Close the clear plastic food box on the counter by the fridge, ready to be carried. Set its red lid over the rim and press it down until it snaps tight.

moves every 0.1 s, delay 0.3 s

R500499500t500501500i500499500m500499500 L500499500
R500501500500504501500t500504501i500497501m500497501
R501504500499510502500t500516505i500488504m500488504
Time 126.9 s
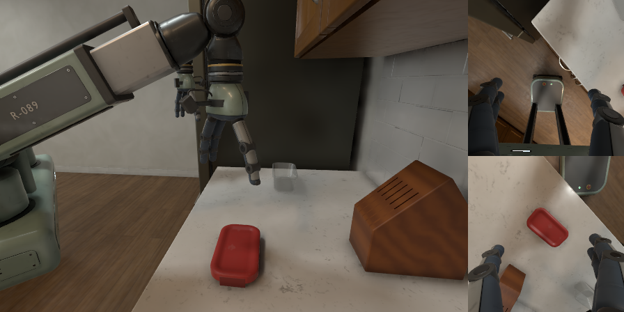C518 R496537354500600500440500580126t500425646i512574647m488574647e473486352 L456529470500600500560500420126t500575645i512426647m488426647e435477461

R501509499498518503500t500505501i500497501m500497501
R502513499497526505500t500515504i500488503m500488503
R502517499497531506500t500495497i500502498m500502498
R503519498498534507500t500505501i500496501m500496501
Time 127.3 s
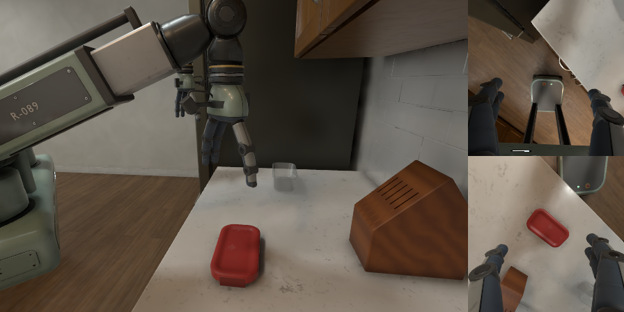C518 R496538354499600500445500584116t500434648i512567649m488568649e473486352 L456529470500600500560500420126t500575645i512426647m488426647e435477460

R503521498498534508500t500491496i500507497m500507497
R503523497499534508500i500504498m500504498
R503524498500534508500
R502524498501534507500i500502499m500502499
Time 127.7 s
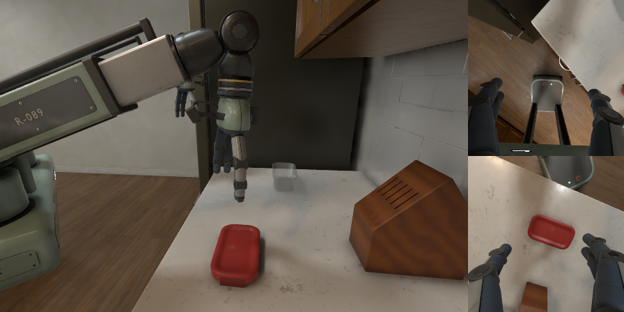C518 R496544353491600499478499598110t500437648i512564649m488564649e477491353 L456529470500600500560500420126t500575645i512426647m488426647e435477460

R502521498501534507500
R502517498502534507500
R502514497503534507500
R501511497504534506500
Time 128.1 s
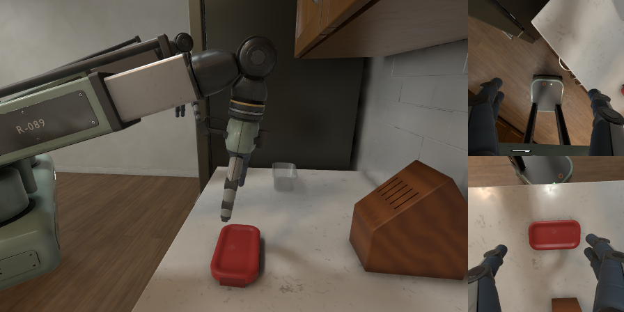C518 R497553352482598504518499598121t500430645i512569647m488569647e483498350 L456529470500600500560500420126t500575645i512426647m488426647e435477460

R501512497504535506500
R500515498505535506500
R501518498505534505500
R500519498506534505500
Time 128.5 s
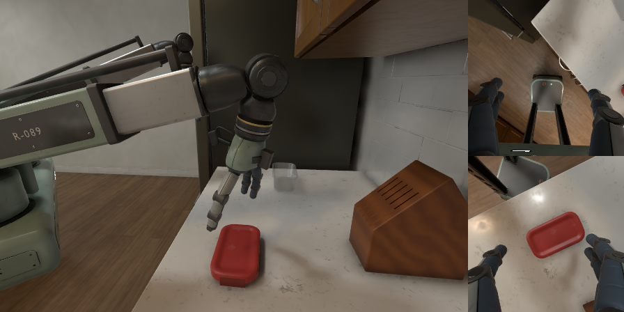C518 R498558352478596516555499583122t500430645i512569647m488569647e487503344 L456529470500600500560500420126t500575645i512426647m488426647e435477460

R500519498506534504500
R499520498507534503500
R500520498507534502500
R499520498508534502500
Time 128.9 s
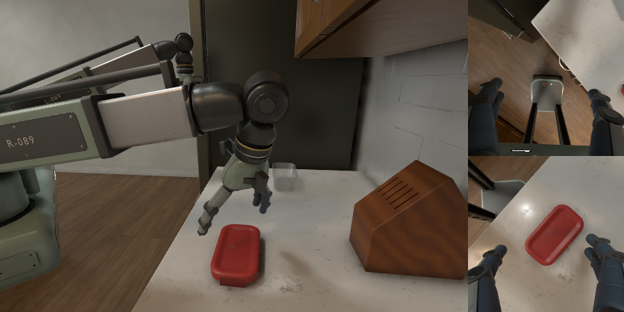C518 R498565351482593532586499550122t500430645i512569647m488569647e484511334 L456529470500600500560500420126t500575645i512426647m488426647e435477461

R499519499507533501500
R498518499507530500500
R499515500505525500500
R499511500504519500500
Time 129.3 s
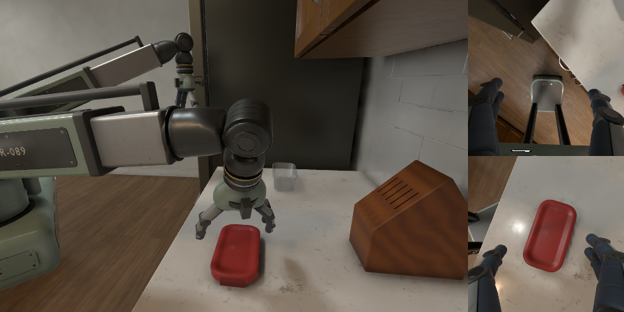C518 R498571351493590543599499517122t500430645i512569647m488569647e479517330 L456529470500600500560500420126t500575645i512426647m488426647e435477461

R500506500503512500500
R499503500
hold
hold
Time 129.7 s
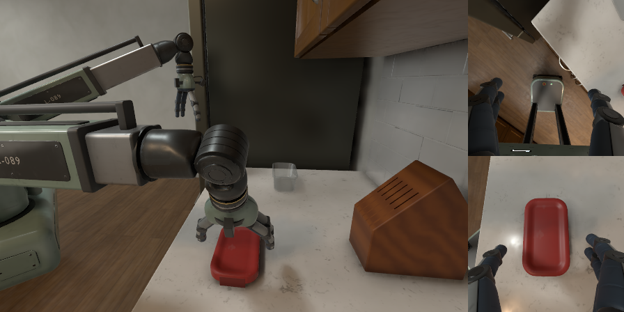C518 R498576351507587549599499488122t500430645i512569647m488569647e471523327 L456529470500600500560500420126t500575645i512426647m488426647e435477461

hold
hold
hold
R500498501
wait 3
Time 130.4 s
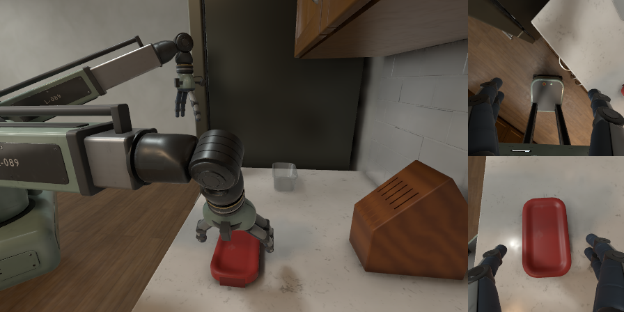C518 R498577351508586550599499485122t500430645i512569647m488569647e469524326 L456529470500600500560500420126t500575645i512426647m488426647e435477460

R500508501t500507500i500496500m500496500
R500517501
R500525501499500499500t500505500i500496500m500496500
R499525500t500498500i500501500m500501500
R499521500t500506502i500494501m500494501
